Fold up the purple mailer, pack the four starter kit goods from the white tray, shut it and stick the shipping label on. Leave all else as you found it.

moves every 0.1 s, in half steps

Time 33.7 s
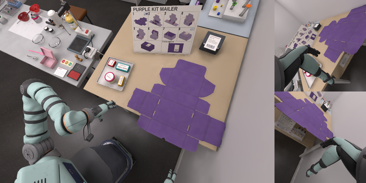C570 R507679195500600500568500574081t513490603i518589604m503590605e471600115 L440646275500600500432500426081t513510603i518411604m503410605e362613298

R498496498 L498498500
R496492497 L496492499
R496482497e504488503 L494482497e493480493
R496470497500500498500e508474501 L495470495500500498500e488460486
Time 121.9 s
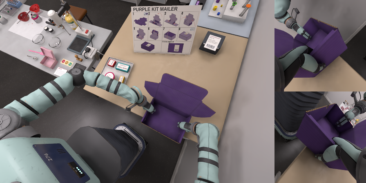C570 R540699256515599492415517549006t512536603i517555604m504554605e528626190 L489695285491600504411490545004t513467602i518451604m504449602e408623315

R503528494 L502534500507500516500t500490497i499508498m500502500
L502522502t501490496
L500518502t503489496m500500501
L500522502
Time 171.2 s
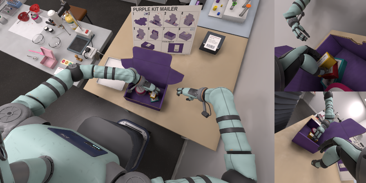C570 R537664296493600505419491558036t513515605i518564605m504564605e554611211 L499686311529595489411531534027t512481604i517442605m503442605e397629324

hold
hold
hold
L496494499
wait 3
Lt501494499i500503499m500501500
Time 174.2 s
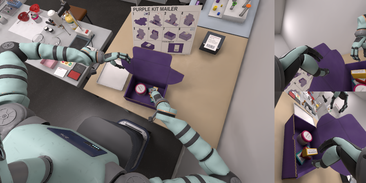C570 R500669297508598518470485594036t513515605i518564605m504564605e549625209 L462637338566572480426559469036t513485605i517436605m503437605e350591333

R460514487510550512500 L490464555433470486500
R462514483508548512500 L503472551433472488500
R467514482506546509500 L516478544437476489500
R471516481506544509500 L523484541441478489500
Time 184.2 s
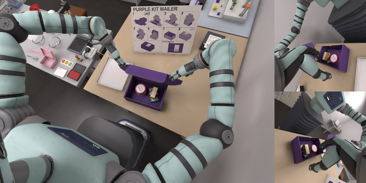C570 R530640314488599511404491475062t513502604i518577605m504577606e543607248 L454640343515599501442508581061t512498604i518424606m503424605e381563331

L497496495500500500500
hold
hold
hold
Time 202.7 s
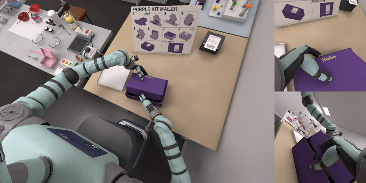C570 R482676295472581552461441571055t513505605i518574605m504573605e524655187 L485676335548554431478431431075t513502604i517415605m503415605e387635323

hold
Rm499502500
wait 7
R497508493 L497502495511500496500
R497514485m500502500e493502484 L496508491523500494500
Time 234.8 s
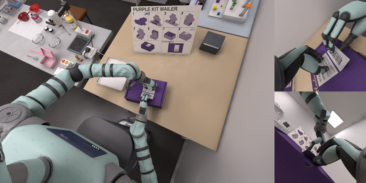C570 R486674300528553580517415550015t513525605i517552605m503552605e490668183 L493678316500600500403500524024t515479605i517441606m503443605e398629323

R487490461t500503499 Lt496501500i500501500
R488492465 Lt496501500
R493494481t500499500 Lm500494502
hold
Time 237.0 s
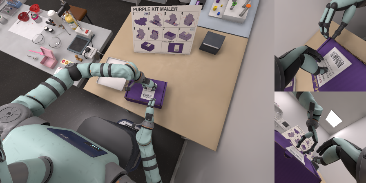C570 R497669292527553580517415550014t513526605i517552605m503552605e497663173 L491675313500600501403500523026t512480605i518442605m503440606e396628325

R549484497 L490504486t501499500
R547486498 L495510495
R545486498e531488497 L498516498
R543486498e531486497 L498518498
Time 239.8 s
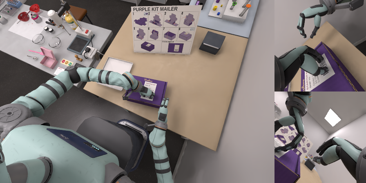C570 R512665291528553580517415550014t513526605i517552605m503552605e507658171 L488678303500600500402500521023t513479604i518443605m503443604e394632323

hold
Lt500500501i500498501
R500494500t500497500i501503500m500503500 L494502501t500503501i500495501m500494502
R504474503t500492500i501508500m500508500 L485476505i499494501
R508456503 L472446509500500500500m501494502
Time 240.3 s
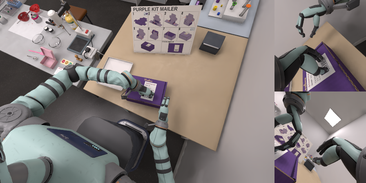C570 R513661291528553580517415550023t513522605i518557605m503557605e508658171 L486675304499600500402499521030t513481605i518438606m503438606e393631324

R516464503 L448444519i500499500m500499500
R523482506 L424460527i500501500m500501499
R527490509 L417468532m500502499
R527492507e521492508 L417470534
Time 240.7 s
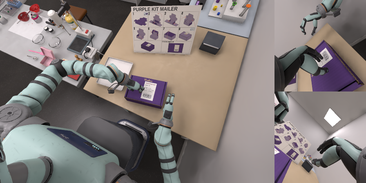C570 R519658293528553580517415550029t513518605i518560605m503560605e513656173 L471666310500600501402500521031t513482605i517439606m503438606e379625330

R527492507e521492508 L417470534
R529494507e519492509 L417470534
R529492507e519492509 L417470534
R527492507e517494509 L417470534
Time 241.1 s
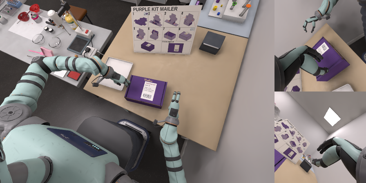C570 R526657295527553580517415550029t513518605i518560605m503560605e518654174 L452660318500600501402500521030t513482605i517439606m504439606e360618331

R527494507e517494509 L417470532
R527492507e515492509 L421472530
R516494503e507496505 L452482520
Re502500502
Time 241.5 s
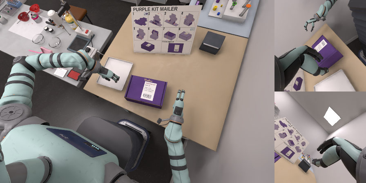C570 R530656296528553580517415550029t513518605i518560605m503560605e521652176 L439655323500600500402500521030t513482605i517439606m504439606e345611329

hold
hold
hold
hold
L496498499
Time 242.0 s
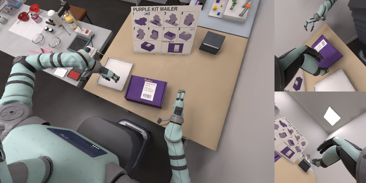C570 R530656296528553580517415550029t513518605i518560605m503560605e521653176 L440656323500600500402500521030t513482605i517439606m504439606e345611329

L496500499
R498498498
hold
hold
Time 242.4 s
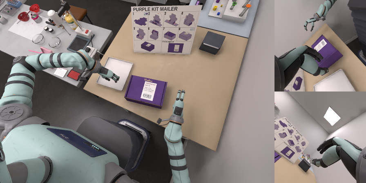C570 R530656296528553580517415550029t513518605i518560605m503560605e521653176 L439656323500600500402500521030t513482605i517439606m504439606e344611329

hold
hold
hold
hold
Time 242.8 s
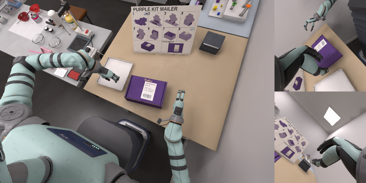C570 R530656296528553580517415550029t513518605i518560605m503560605e521653176 L439656323500600500402500521030t513482605i517439606m504439606e344611329

hold
hold
hold
hold
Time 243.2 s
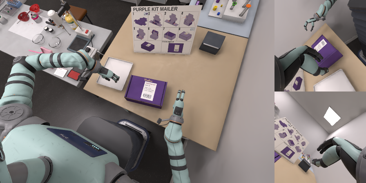C570 R530656296528553580517415550029t513518605i518560605m503560605e521653176 L439656323500600500402500521030t513482605i517439606m504439606e344611329

done
